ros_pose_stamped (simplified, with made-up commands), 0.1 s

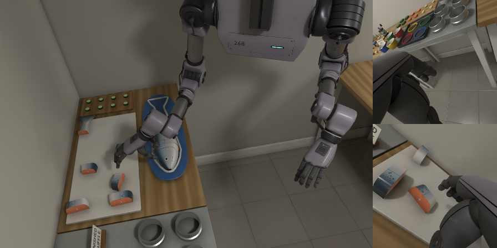R 336 -410 100, -1 -1 -100, 51 -86 0, 96, tips 15 -31 111, 28 124 112, 5 125 113, -18 125 109, -43 119 90. L 219 235 149, 0 0 -100, -90 43 0, 96, tips 15 12 123, 26 -105 124, 5 -106 125, -16 -106 122, -40 -102 103. Base. Camera 972 129 1027, -66 -31 -68, -36 93 -8
right_pose: {position: {x: 0.3362, y: -0.4101, z: 0.0995}, orientation: {x: 0.964, y: 0.265, z: -0.005, w: 0.003}}
right_gripper: {position: 0.0960}
right_thumb: {thumb_x: 0.0150, thumb_y: -0.0312, thumb_z: 0.1111}
right_index: {index_x: 0.0281, index_y: 0.1242, index_z: 0.1121}
right_middle: {middle_x: 0.0050, middle_y: 0.1249, middle_z: 0.1128}
right_ring: {ring_x: -0.0181, ring_y: 0.1249, ring_z: 0.1095}
right_little: {little_x: -0.0435, little_y: 0.1186, little_z: 0.0898}
left_pose: {position: {x: 0.2192, y: 0.2351, z: 0.1495}, orientation: {x: -0.532, y: 0.847, z: 0.000, w: 0.001}}
left_gripper: {position: 0.0960}
left_thumb: {thumb_x: 0.0150, thumb_y: 0.0120, thumb_z: 0.1231}
left_index: {index_x: 0.0259, index_y: -0.1054, index_z: 0.1244}
left_middle: {middle_x: 0.0050, middle_y: -0.1062, middle_z: 0.1253}
left_ring: {ring_x: -0.0161, ring_y: -0.1063, ring_z: 0.1217}
left_little: {little_x: -0.0397, little_y: -0.1020, little_z: 0.1032}
base: {forward: 0.0000, left: 0.0000, turn_left: 0.000}

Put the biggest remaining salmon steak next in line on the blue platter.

right_pose: {position: {x: 0.3947, y: -0.4146, z: 0.0994}, orientation: {x: 0.962, y: 0.274, z: -0.004, w: 0.003}}
right_gripper: {position: 0.0955}
right_thumb: {thumb_x: 0.0153, thumb_y: -0.0306, thumb_z: 0.1116}
right_index: {index_x: 0.0284, index_y: 0.1244, index_z: 0.1118}
right_middle: {middle_x: 0.0050, middle_y: 0.1256, middle_z: 0.1122}
right_ring: {ring_x: -0.0185, ring_y: 0.1243, ring_z: 0.1092}
right_little: {little_x: -0.0437, little_y: 0.1184, little_z: 0.0900}
left_pose: {position: {x: 0.2195, y: 0.2352, z: 0.1493}, orientation: {x: -0.531, y: 0.847, z: 0.000, w: 0.000}}
base: {forward: 0.0000, left: 0.0001, turn_left: 0.000}
